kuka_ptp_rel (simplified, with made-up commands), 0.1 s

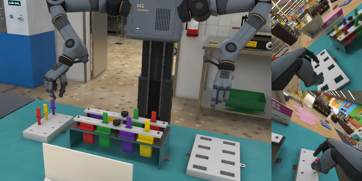R joints 48 83 -83 121 26 -61 108, 535 -324 171, 2 0 -100, 86 -51 1, 9, tips 17 29 124, 25 64 125, 6 44 75, -13 40 67. L joints 25 105 -66 131 20 -28 81, 462 337 197, 1 0 -100, -100 8 -1, 26, tips 17 -17 123, 26 -76 125, 6 -43 74, -13 -40 67. Torso joints 842. Base. Camera 1538 260 622, -91 -22 -35, -25 97 4

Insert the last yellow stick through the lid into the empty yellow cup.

R: PTP_REL {A1 -1.67, A2 1.92, A3 -0.11, A4 -0.75, A5 -0.92, A6 3.11, A7 -0.03}
R: GRIP(8.7)
L: GRIP(27.1)
